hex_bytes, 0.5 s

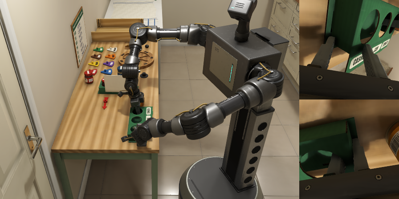R -75 1125 1421, 16 99 1, 1 -1 100, 14. L -50 1097 1199, 0 66 75, 0 -75 66, 50. Base. Camera 1141, -1 59 81, 100 1 0

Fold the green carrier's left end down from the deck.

8007FF8007EE7F77EDF6A80581C77184680D7A38A1800800800
